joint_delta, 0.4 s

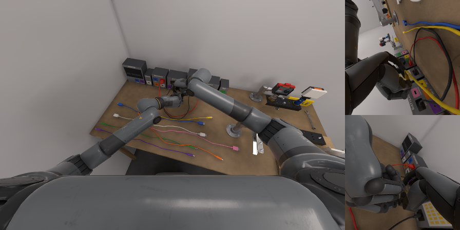R joints 38 38 -50 98 46 -53 13, 607 -36 897, 3 6 -100, 72 69 6, 0, tips 16 35 107, 25 54 109, 6 45 64, -14 43 57. L joints 14 30 -44 109 38 -22 -84, 578 -25 915, 90 -25 -35, 27 96 -1, 14, tips 25 -24 124, 26 -74 125, 6 -35 76, -12 -33 68. Torso joints 701. Base. Head 0 58. Camera 119 0 1441, 53 0 -85, 0 -100 0

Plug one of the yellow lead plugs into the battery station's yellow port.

R500500500501499500501500t503509496i499490493m500500501r500500500 L503500499495502504499499t500500500i500500500m500499500r500500499 B500500500
